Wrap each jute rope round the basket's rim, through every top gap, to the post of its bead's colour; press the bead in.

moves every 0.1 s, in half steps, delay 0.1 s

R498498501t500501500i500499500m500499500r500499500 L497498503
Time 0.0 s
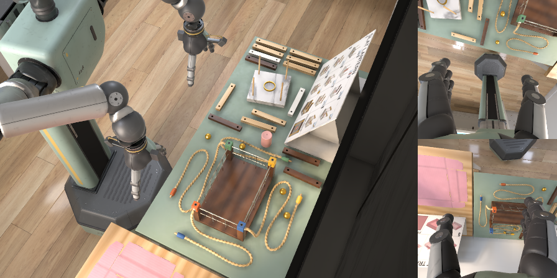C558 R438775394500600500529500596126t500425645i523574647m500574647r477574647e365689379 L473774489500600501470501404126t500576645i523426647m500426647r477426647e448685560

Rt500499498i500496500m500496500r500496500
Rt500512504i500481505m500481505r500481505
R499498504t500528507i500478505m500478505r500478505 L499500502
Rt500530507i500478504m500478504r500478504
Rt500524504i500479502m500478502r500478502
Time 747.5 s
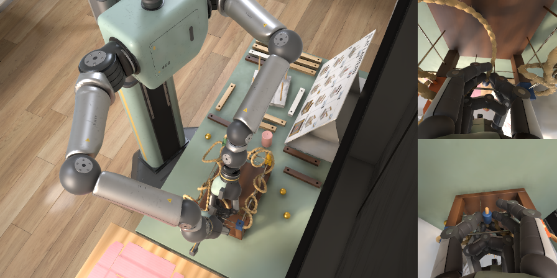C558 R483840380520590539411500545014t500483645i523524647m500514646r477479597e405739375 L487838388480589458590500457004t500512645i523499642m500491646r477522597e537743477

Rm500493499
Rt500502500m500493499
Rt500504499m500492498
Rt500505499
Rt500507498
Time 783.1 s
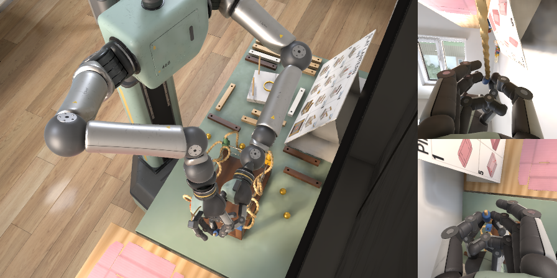C558 R485796358513592464407524528011t500483645i523524647m500512647r477479597e405707384 L489802363459509409591500458014t500516645i523481647m500484647r477522597e550773494

hold
hold
hold
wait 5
Rt500492500m500505500
Rt500491499m500505499
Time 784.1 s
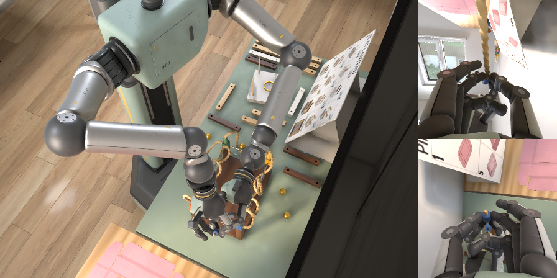C558 R485796358513592464407524528012t500483645i523524647m500513647r477479597e405707384 L489803362459509409591500458004t500512646i523481647m500491646r477522597e550773494

Rm500505499
Rm500506500
Rt500500501m500504501
Rt500503501
hold
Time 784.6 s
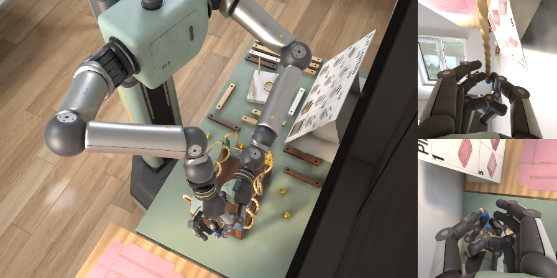C558 R485796358513592464407524528026t500476645i523524647m500519646r477479597e405707384 L489803362459509409591500458004t500512646i523481647m500491646r477522597e550773494

Rt500503500
hold
hold
hold
hold
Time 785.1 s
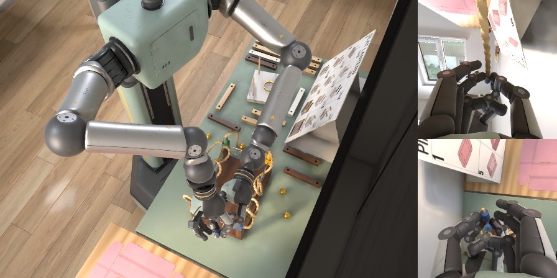C558 R485796358513592464407524528024t500478645i523524647m500520647r477479597e405707384 L489803362459509409591500458004t500512646i523481647m500490646r477522597e550773494

R493474504 L504504509503500503500
R487458501504502499500 L506510516509500511500
R492478483516508500500 L511510522526498534500
R501516467529512502500 L512508524545496556500e516500519
R508536469532514503500 L519510522556492567500e516496519
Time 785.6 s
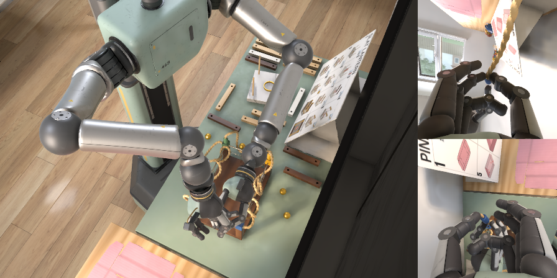C558 R483792355512595471408521533024t500478645i523524647m500520647r477479597e403707385 L490805366458514411589522461004t500512646i523481647m500490646r477522597e552774496

R513538483531512502500 L518510519558488568500e512498516
R515536500527510501500 L518508519558486568500
R513534512522510502500 L516506519557484563500
R512532516520510501500 L514506518558480562500
R512530516518508501500 L514506516559478564500e497498495
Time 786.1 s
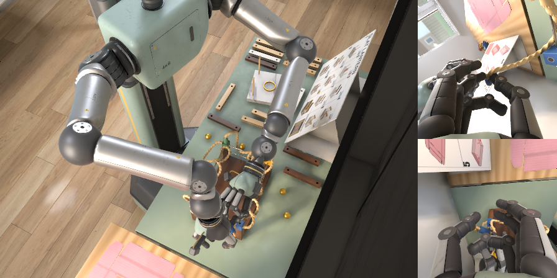C558 R487803353508600496412509547024t500478645i523524647m500520647r477479597e412713382 L495808370454534418558581501004t500512646i523481647m500490647r477522597e555774501

R511524513516504500500 L515508514560474562500
R509514511512500501500 L515506512561470556500
R509510511510498501500 L515506512561468556500
R509510513508498500500 L515504512561468556500
R509510513506500500500 L513506512562464552500e483488472
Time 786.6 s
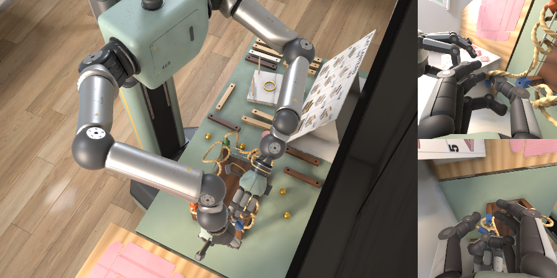C558 R490808356507599509413502550024t500478645i523524647m500520647r477479597e418718381 L499811374451551429501581558004t500512646i523481647m500490647r477522597e553774499

R507508512504500501500 L512504509561458548500e482482468
R506508514 L510504509562456546500
R506506514 L510504509563454544500
R505506514 L510504509561454542500
R505506514 L509502507558458539500
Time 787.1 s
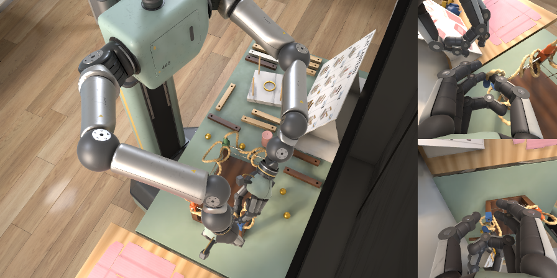C558 R492811359507599512413500549024t500478645i523524647m500520647r477479597e420719381 L502813376450567444446526580004t500512646i523481647m500490647r477522597e548771491

L505500505537472525500
L501498504514490510500
hold
hold
hold
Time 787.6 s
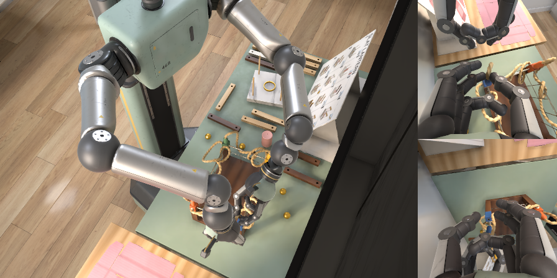C558 R492812360507599512413500549024t500478645i523524647m500520647r477479597e421720381 L503814376448571452431499573004t500512646i523481647m500490647r477522597e543768485

hold
hold
hold
hold
hold
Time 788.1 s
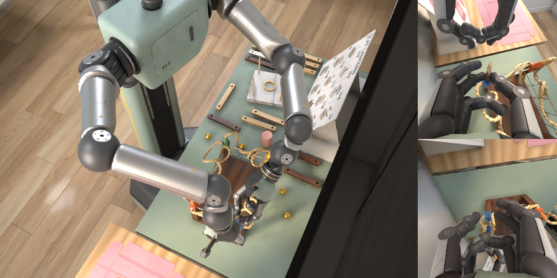C558 R492812360507599512413500549024t500478645i523524647m500520647r477479597e421720381 L503814376448571452431500573004t500512646i523481647m500490647r477522597e543768485

L499500504
L500506500
L499512496
L497514495
L497512495
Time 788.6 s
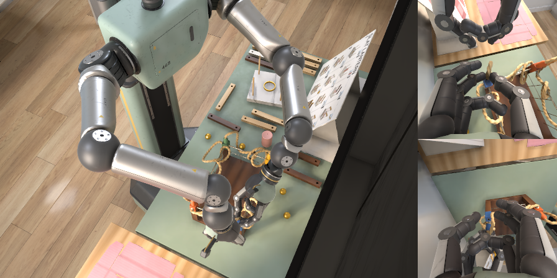C558 R492812360507599512413500549024t500478645i523524647m500520647r477479597e421720381 L503816375448571452431500573004t500512646i523481647m500490647r477522597e543768484

L498506499
hold
hold
hold
L498502501
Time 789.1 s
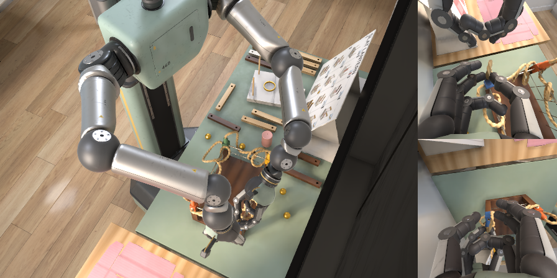C558 R492812360507599512413500549024t500478645i523524647m500520647r477479597e421720381 L503817374448571452431500573004t500512646i523481647m500490647r477522597e542769484

L498506501
L497508503
L498508506
hold
hold
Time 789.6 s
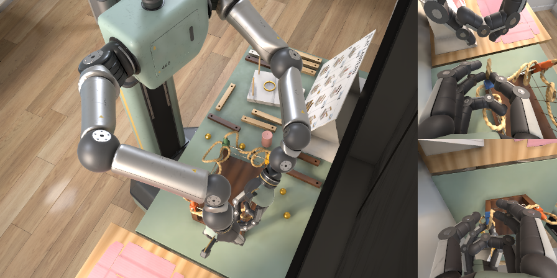C558 R492812360507599512413500549024t500478645i523524647m500520647r477479597e421720381 L503819374448571452431500573004t500512646i523481647m500490647r477522597e541770483

hold
R487502509504516495500 L498498506503500497500
R476506512507534489500 L500498508506500493500
R467508514509540488500 L498498508507500489500
R469506514509540490500 L498498508507500489500
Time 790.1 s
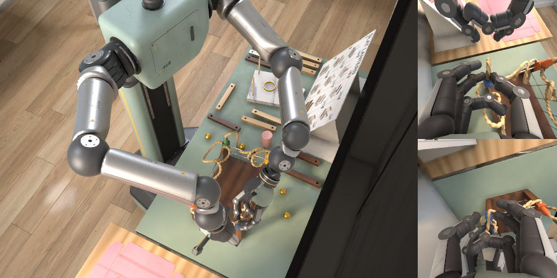C558 R489813361513598514422502563024t500478645i523524647m500520647r477479597e414722379 L503819375451574454431500573004t500512646i523481647m500491646r477522597e541769483

R474506518509540490500 L498496508508500492500
R476506520509540490500e435522497 L498498508509500490500
R477506525507538489500e435520501 L498498506509500488500
R476506529509540488500 L498498506511500489500
R477506529509540488500 L496498505511500489500
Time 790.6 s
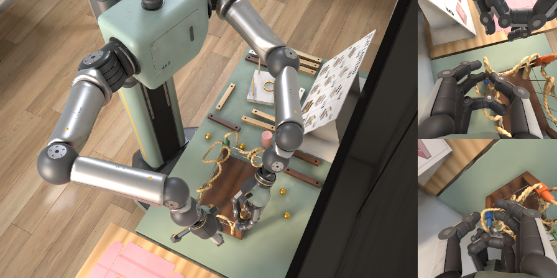C558 R482815367529595513454502589024t500478645i523524647m500520647r477479597e390730378 L503820376459583461431500573004t500512646i523481647m500491646r477522597e537762478

R479506525509536490500 L498500506511500489500
R487504517505522495500 L500498506
hold
hold
hold
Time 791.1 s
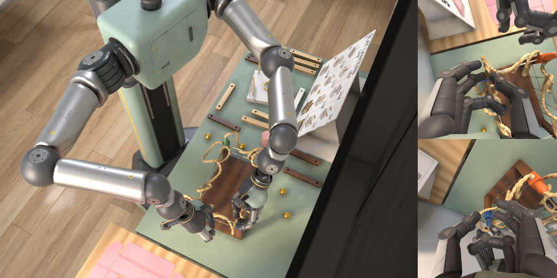C558 R479816370536593511471500596024t500478645i523524647m500520647r477479597e382734379 L503820377463586465431500573004t500512646i523481647m500491646r477522597e533759475

L499498504501500498500
L497498503
hold
hold
L499506504503500497500e486484490
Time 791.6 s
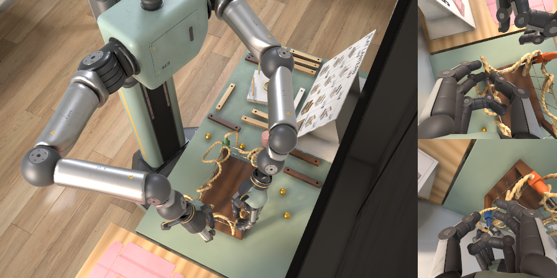C558 R479816370536593511470500596024t500478645i523524647m500520647r477479597e382734379 L503820377464587466431500573004t500512646i523481647m500491646r477522597e533758475

L499512504506500493500e478476482
L497514503506500493500e476482483
L496518505t500497499m500505498e486498492
L498516506t500495498m500510496
Lt500493498m500514494
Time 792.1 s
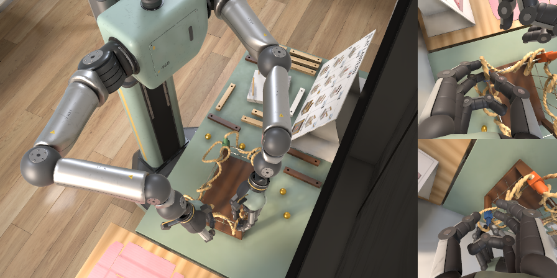C558 R479816370536593511470500596024t500478645i523524647m500520647r477479597e382734379 L502822376467589468431501573004t500512646i523481647m500491646r477522597e531755473

Lt500491497m500517492
Lt500489496m500517492
Lt500487495m500518491
L500514506
L502518507
L502522507
L502524507
Lt500497499m500509498
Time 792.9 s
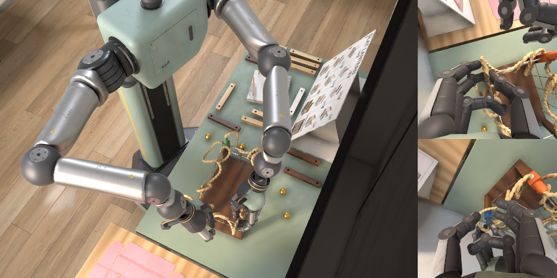C558 R479816370536593511470500596024t500478645i523524647m500520647r477479597e382734379 L502822376467589468431501573003t500511645i523481647m500491645r477522597e530755473

L504522509t500496499m500513497
Lt500495498m500514496
Lt500493498
L502522509t500490497m500516494
L502516509t500488496m500517493
L502508509
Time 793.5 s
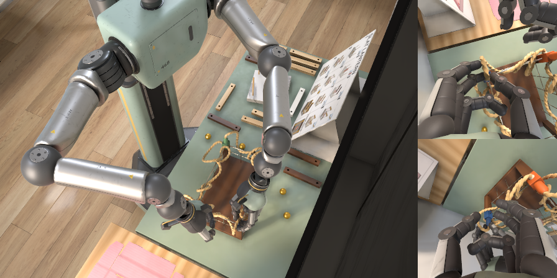C558 R479816370536593511470500596024t500478645i523524647m500520647r477479597e383734379 L502822376467589468431501573003t500512646i523481647m500491646r477522597e531755473

L502502509
L502498509
R501496504 L502498509
hold
Lt500497498m500508496
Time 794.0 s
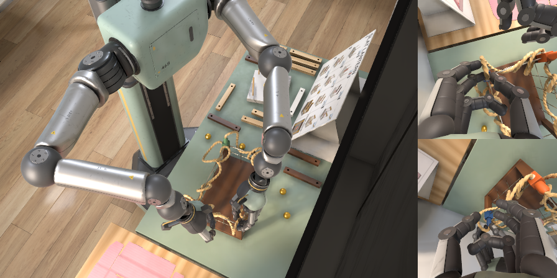C558 R479816370536593511470500596024t500478645i523524647m500520647r477479597e382734379 L502822376467589469431501573003t500511646i523481647m500491647r477522597e531755473

Lt500496497m500512493
Lt500498497i500496500m500510494
Lt500515498i500485501m500491498
Lt500516497i500483501
Lt500518498i500482501m500490499
L499498504t500508501i500483500m500490502
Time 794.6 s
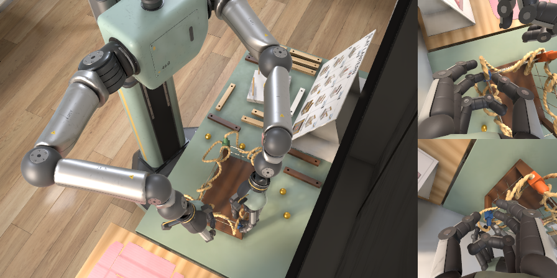C558 R479816370536593511470500596024t500478645i523524647m500520647r477479597e382734379 L503822377467589469431500573016t500520644i523470648m500486644r477522597e531755473

Lt500499502i500486499m500496502
Lt500494502m500499502
Li500495499
hold
Lm500501500
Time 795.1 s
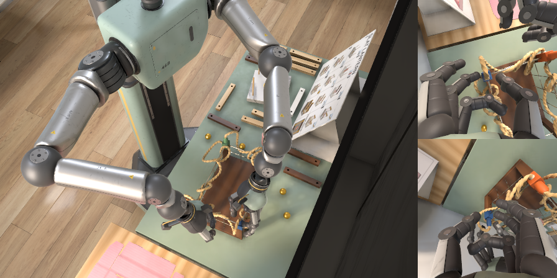C558 R479816370536593511470500596024t500478645i523524647m500520647r477479597e382734379 L503822377467589469431500573027t500524645i523452647m500479646r477522597e531755473

hold
Lt500499500
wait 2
L499506504
L499520504
L499522504
L499510504
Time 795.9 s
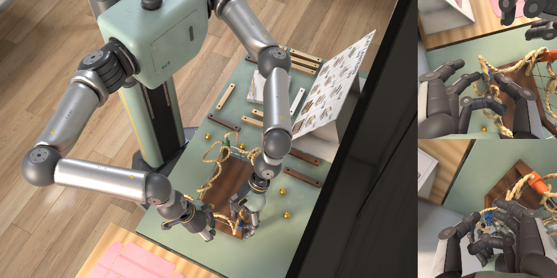C558 R479816370536593511470500596024t500478645i523524647m500520647r477479597e382734379 L503825377467589469431500573024t500521645i523451647m500480646r477522597e530756473

hold
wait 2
Lt500498500m500502500
Lt500495500m500513499
hold
Lm500513498
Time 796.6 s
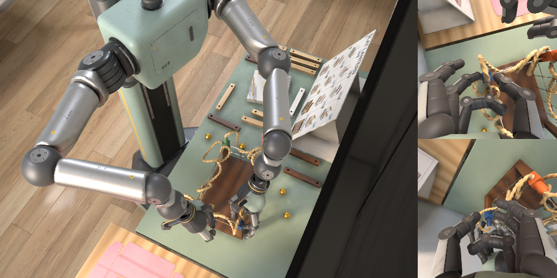C558 R479816370536593511470500596024t500478645i523524647m500520647r477479597e382734379 L503826377467589469431500573016t500519645i523451647m500485646r477522597e530757473

Lm500515496
Lt500498500m500515495
Lt500497499
Lt500495499
Lt500493498
Lt500492497
Lt500491497
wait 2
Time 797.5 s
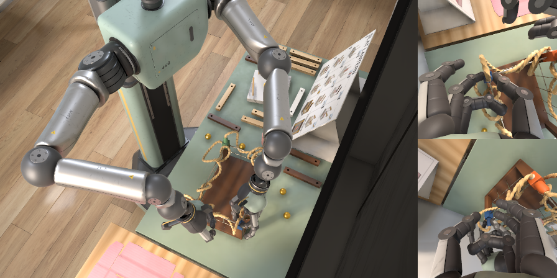C558 R479816370536593511470500596024t500478645i523524647m500520647r477479597e382734379 L503825376468589469431501573010t500517645i523451647m500489647r477522597e530757473

L498494508
L498492508
L500492506
L500492506
hold
hold
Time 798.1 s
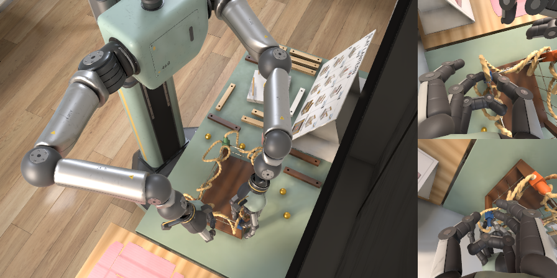C558 R479816370536593511470500596024t500478645i523524647m500520647r477479597e382734379 L503825377467589469431500573010t500517645i523451647m500489648r477522597e531756473

L499500504
L499502504
hold
L500498506
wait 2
Lt500508500m500489500
Lt500513499m500490499
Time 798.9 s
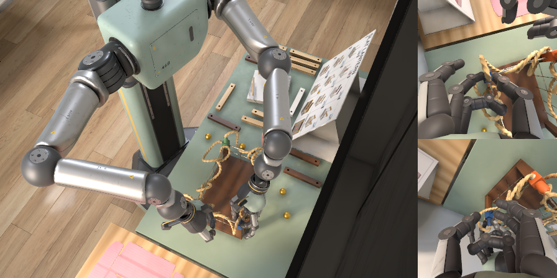C558 R479816370536593511470500596024t500478645i523524647m500520647r477479597e382734379 L503825377467589469431500573010t500517645i523451647m500489648r477522597e530757473

Lt500516499m500491498
Lt500507500m500494500
Lt500498500m500499500
Lt500493500m500501501
Lt500493500m500502500
